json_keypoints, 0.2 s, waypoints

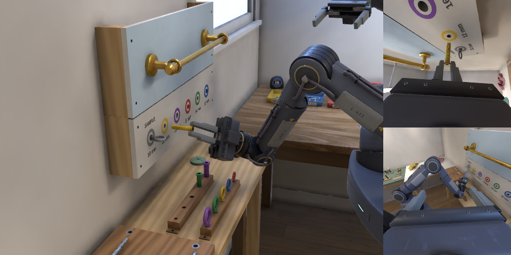R 223 -210 458, 53 77 -35, 82 -58 -2, 110. L 610 41 229, 80 40 44, 16 56 -81, 16. Camera 519 1079 638, 9 -93 -36, -100 -9 -3
{"right": {"points": [158.9, -302.9, 499.7, 170.0, -172.9, 459.5, 276.1, -247.9, 456.8]}, "left": {"points": [513.9, -7.2, 176.4, 613.0, 51.3, 214.8, 607.2, 31.1, 243.8]}}

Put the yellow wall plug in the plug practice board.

{"right": {"points": [158.9, -302.9, 499.7, 170.0, -173.0, 459.4, 276.2, -248.0, 456.8]}, "left": {"points": [515.7, -8.1, 176.6, 613.7, 45.8, 221.3, 610.5, 34.5, 237.5]}}
